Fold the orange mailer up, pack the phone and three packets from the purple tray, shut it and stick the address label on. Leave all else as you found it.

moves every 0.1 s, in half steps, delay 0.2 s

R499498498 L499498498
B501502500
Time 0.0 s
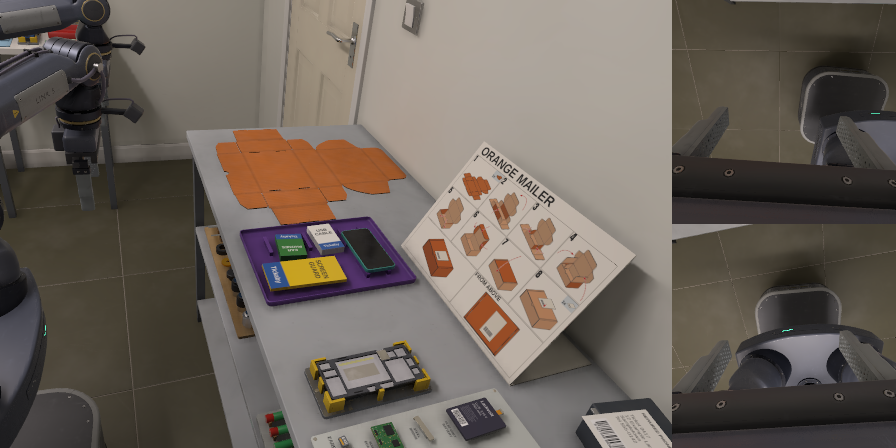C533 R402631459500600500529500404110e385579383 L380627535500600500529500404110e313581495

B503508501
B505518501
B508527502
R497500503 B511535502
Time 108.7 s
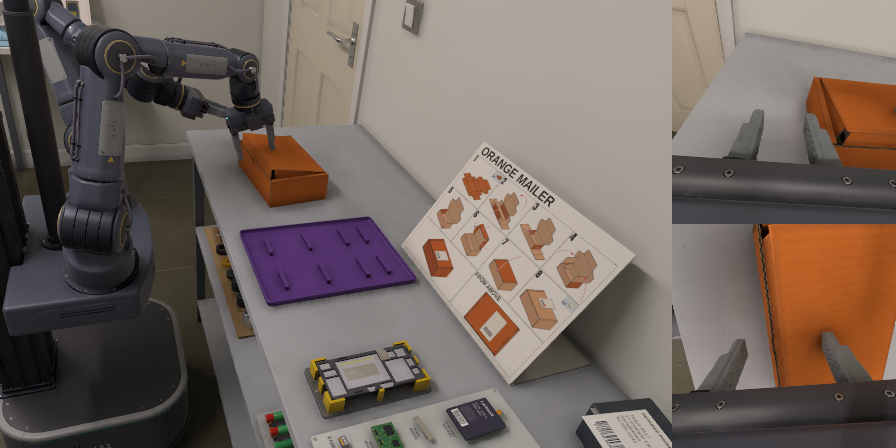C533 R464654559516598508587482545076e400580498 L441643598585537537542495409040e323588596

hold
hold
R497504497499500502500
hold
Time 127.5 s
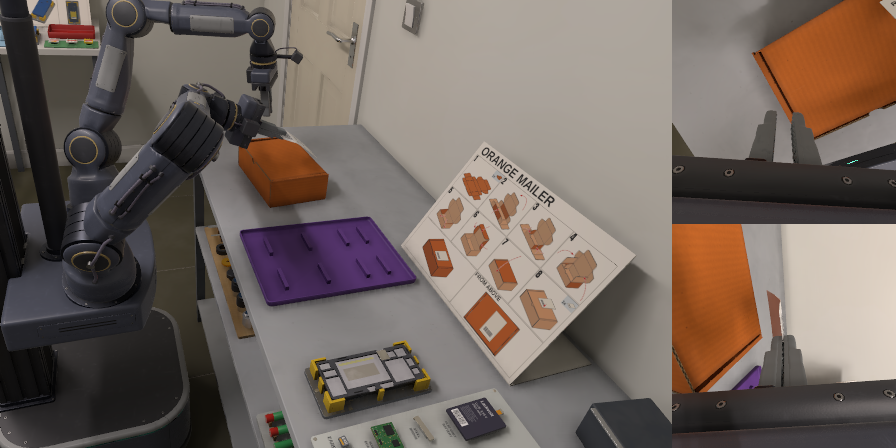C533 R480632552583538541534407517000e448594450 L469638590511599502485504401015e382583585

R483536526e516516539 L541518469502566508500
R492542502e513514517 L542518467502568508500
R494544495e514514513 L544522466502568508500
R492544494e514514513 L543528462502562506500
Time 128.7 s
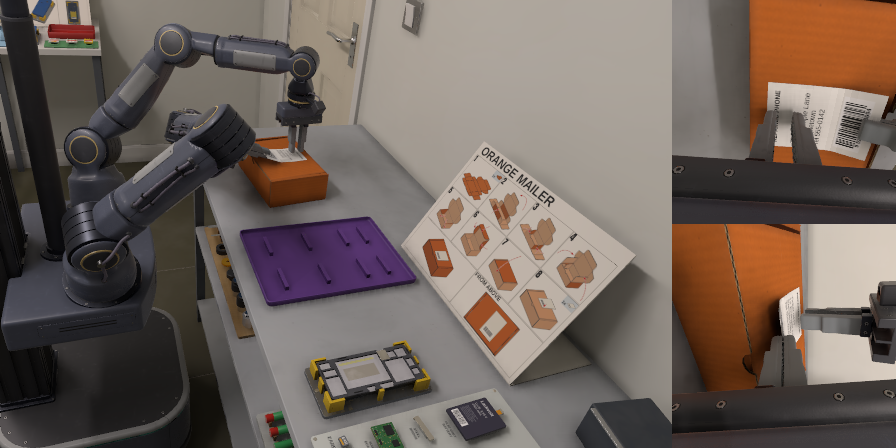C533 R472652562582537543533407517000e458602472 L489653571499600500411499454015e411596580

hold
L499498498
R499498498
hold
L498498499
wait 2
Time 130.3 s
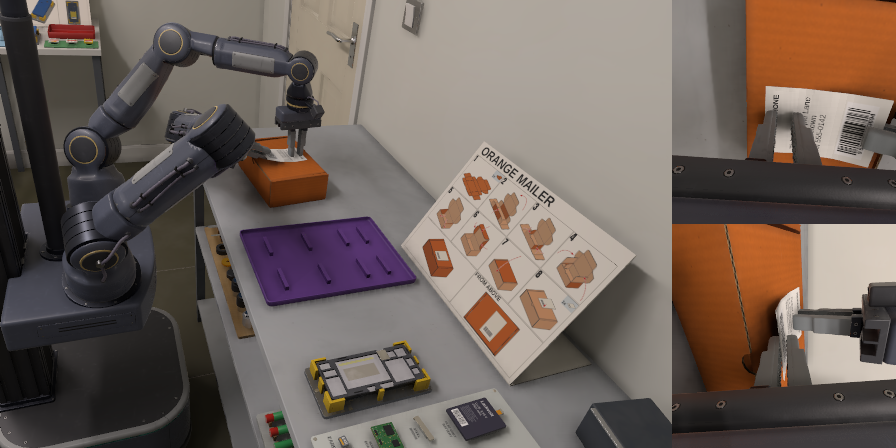C533 R472652561582537543533407518006e458602472 L489656570501600500411500454015e411596580

R495498497
R483496490
R465490481
R444472471
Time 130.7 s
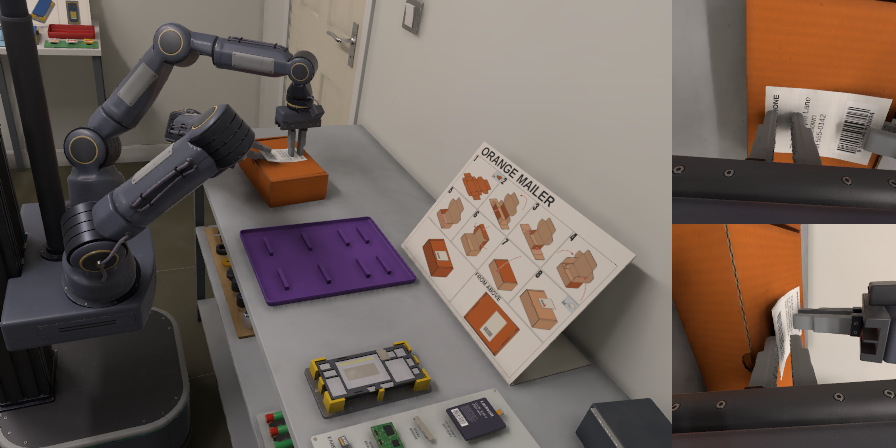C533 R472652561582538543533407517012e458602472 L489656570501600500411500454015e411596580

R436456458500500500513e467468474
R461446432e459462424
R501448410500502500529e447464374 L498510501
R524460412e433468363 L496502499
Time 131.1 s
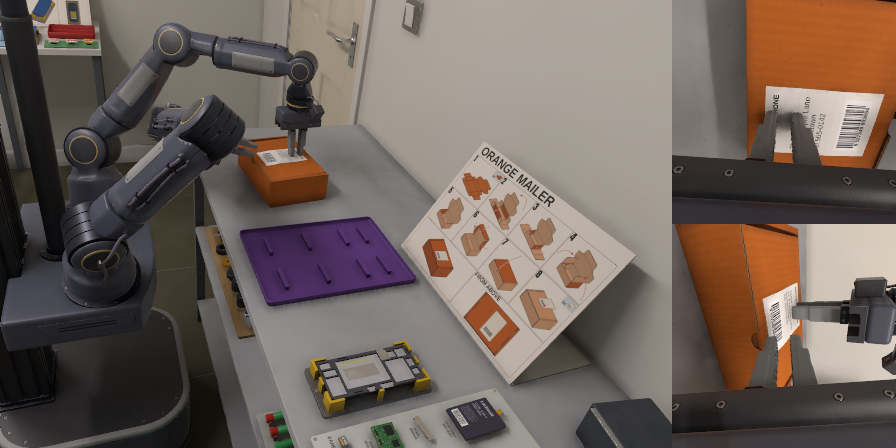C533 R464649557582537543533407517012e453597469 L489656570501600500411500454015e411596580

R527474430e421472386 L493494496
R529480442e420478405 L490486495500500500497
R527480444498500501509e446498416 L488480493
R531482441e501534416 L473484487
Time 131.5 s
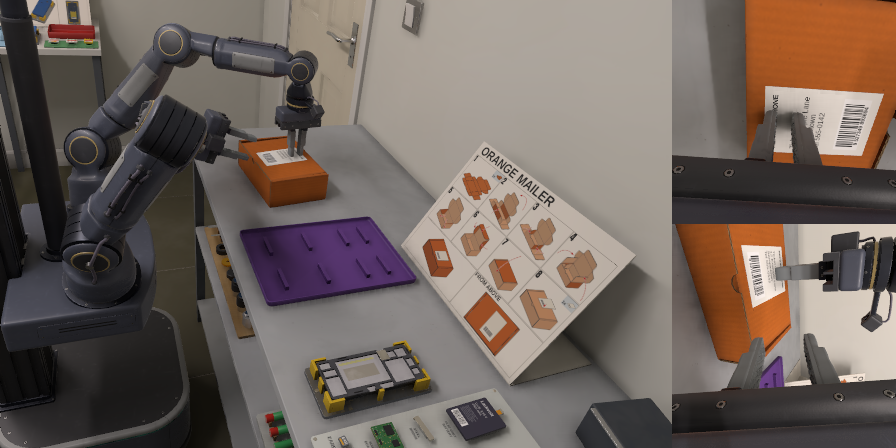C533 R464639539582537543533407517041e440590445 L489655570500600500411500454015e411596580

R534482438500500500500e536562417 L455496476
R526484453e530552439 L460512476
R512490476 L478526488
L494524500
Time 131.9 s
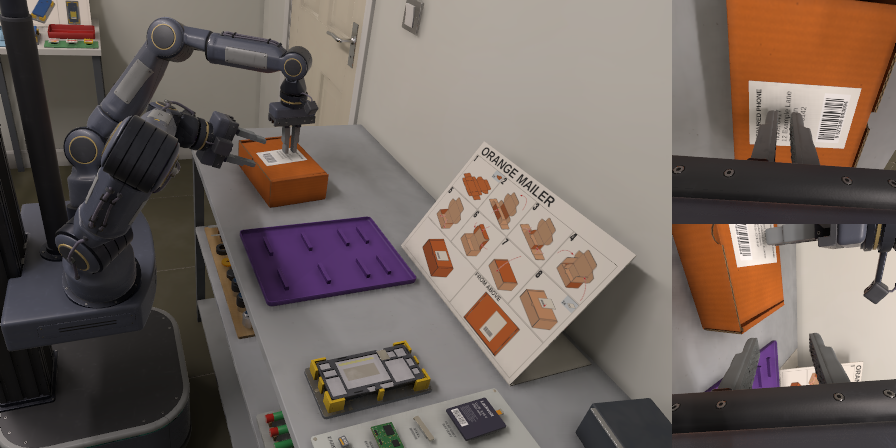C533 R470636527582538543534408518050e436596427 L484653568500600500411500454012e406592580

hold
L494494500
L486478496
L468476484
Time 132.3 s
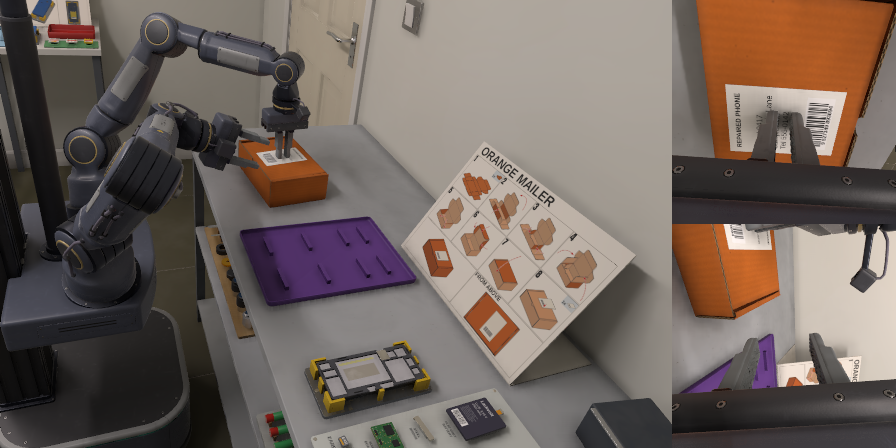C533 R472635524582538543533407518050e438599423 L481656566501600500411501454012e404591581

L450488473
L456512477
L478526490
L494524500
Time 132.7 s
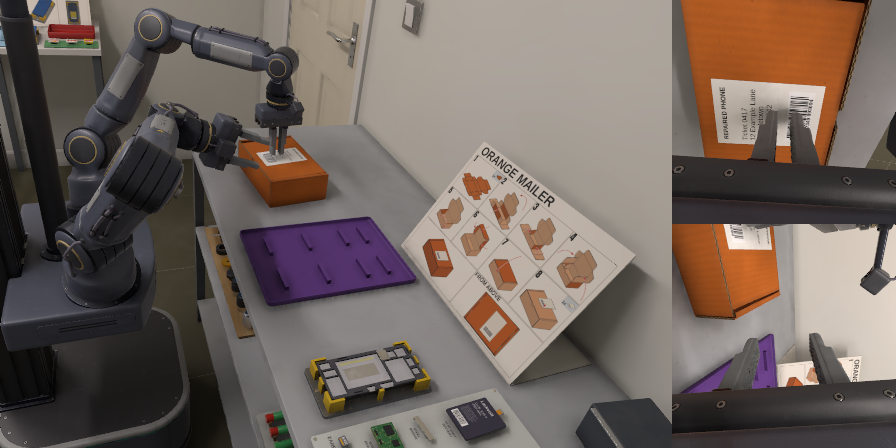C533 R472635524582538543533407518050e438599424 L475653563500600500411500454012e399588581

L498510501
hold
hold
hold
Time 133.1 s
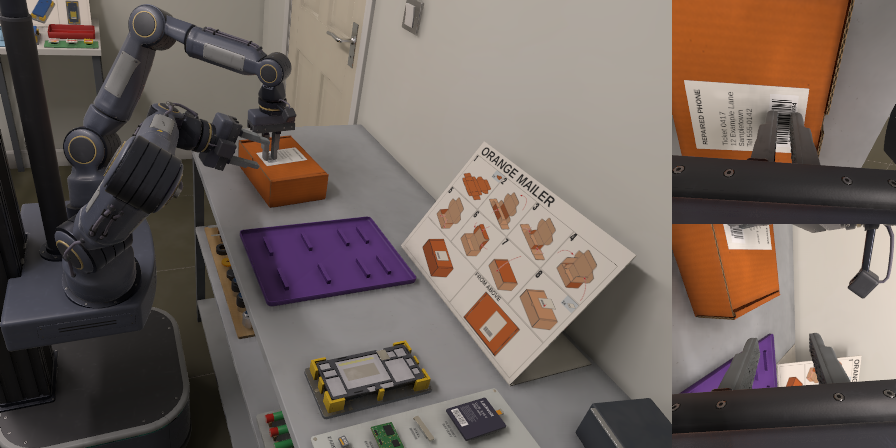C533 R472635524582538543533407518050e438599424 L473656562501600500411501454012e397587581

hold
hold
R496500501
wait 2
R498498501
hold
L498486501
L495462504501500502508
R498498501 L483442526
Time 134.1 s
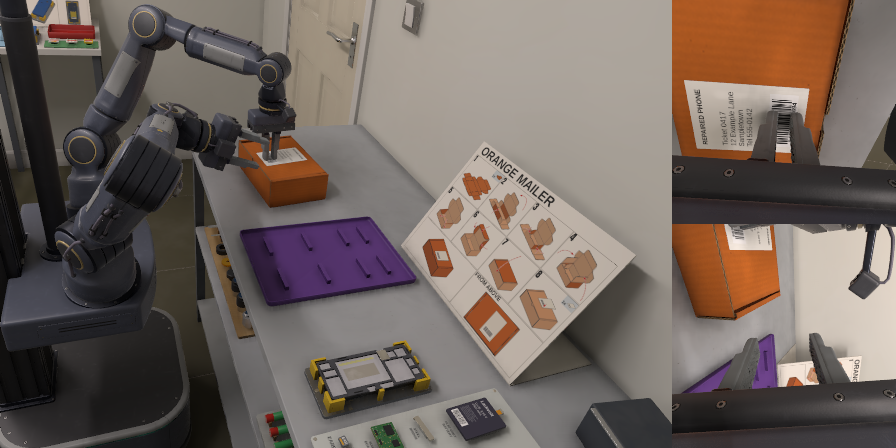C533 R472635524582538543533407518050e437599424 L473656562501600500411501454012e397587581

L464436554500500500516
L448446580
L441456590500500500509
L436464596
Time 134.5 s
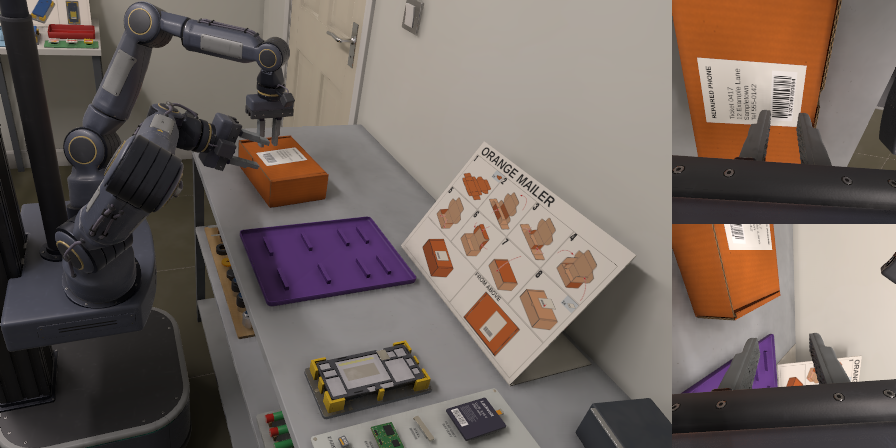C533 R472635524582538543533407518050e437599424 L471648565500600500411500454026e393586582

L436466596500500500508
L438466595
L438466595501500502505
L450472577
